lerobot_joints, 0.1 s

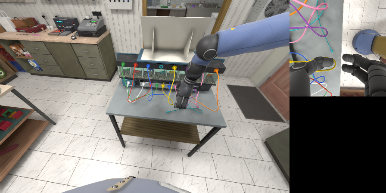R joints 120 38 -124 129 -58 9 0, 600 -143 175, 1 11 -99, -100 5 -1, 21, tips 0 -22 159, 15 21 160, -15 22 160. Torso joints 741. Base. Camera 135 4 706, 68 9 -73, 13 -99 0
{"j1.pos": 119.6, "j2.pos": 38.0, "j3.pos": -123.8, "j4.pos": 128.7, "j5.pos": -58.3, "j6.pos": 8.5, "j7.pos": -0.2, "grip.pos": 14, "thumb_x.pos": 0.0, "thumb_y.pos": -22.5, "thumb_z.pos": 158.8, "index_x.pos": 15.2, "index_y.pos": 21.1, "index_z.pos": 159.8, "middle_x.pos": -15.2, "middle_y.pos": 21.6, "middle_z.pos": 159.6, "t1.pos": 740.7, "forward.pos": 0.0, "left.pos": 0.0, "turn_left.pos": 0.0}

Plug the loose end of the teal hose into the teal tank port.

{"j1.pos": 115.6, "j2.pos": 38.2, "j3.pos": -127.3, "j4.pos": 126.2, "j5.pos": -56.2, "j6.pos": 5.4, "j7.pos": -16.0, "grip.pos": 14, "thumb_x.pos": 0.0, "thumb_y.pos": -22.9, "thumb_z.pos": 158.4, "index_x.pos": 15.2, "index_y.pos": 20.9, "index_z.pos": 159.8, "middle_x.pos": -15.2, "middle_y.pos": 21.5, "middle_z.pos": 159.6, "t1.pos": 741.3, "forward.pos": 0.1, "left.pos": 0.0, "turn_left.pos": 0.0}
